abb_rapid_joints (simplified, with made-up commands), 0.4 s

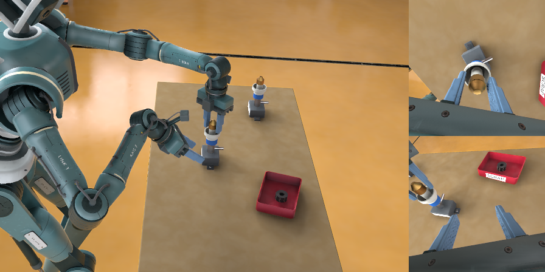R joints 39 48 -47 127 28 -75 -132, 503 -169 969, 74 16 -65, 21 -98 0, 65. L joints 82 -5 -73 41 -108 95 -93, 581 -17 953, 0 -1 -100, 67 -74 0, 38. Torso joints 402. Base. Camera 259 -1529 1997, 16 80 -57, 99 -15 6
T_ROB_R: MoveAbsJ [39.1,47.6,-46.8,126.9,27.7,-75.5,-131.6], v10, fine, tool0;
T_ROB_R: g_MoveTo 65.4;
T_ROB_L: MoveAbsJ [82.0,-5.3,-73.5,41.3,-108.1,95.0,-93.4], v10, fine, tool0;
T_ROB_L: g_MoveTo 38.1;
Set_torso [402.3];
Set_base [0.0,0.0,0.0];

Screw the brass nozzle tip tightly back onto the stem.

T_ROB_L: MoveAbsJ [80.9,-6.1,-70.2,40.5,-111.4,96.2,-42.3], v40, fine, tool0;
